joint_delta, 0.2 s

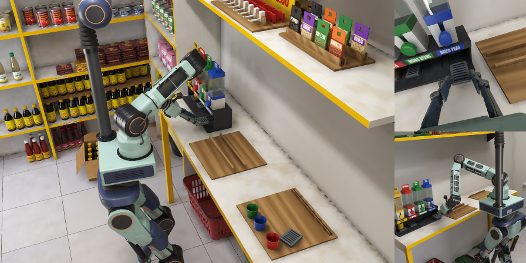R joints -23 64 54 126 60 -87 147, 362 373 70, 76 8 -65, 11 -99 0, 55. Torso joints 374. Base. Camera -9 -1430 1226, 17 81 -56, 97 -23 -3

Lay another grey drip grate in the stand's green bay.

R461525492398503527446492 B500500500
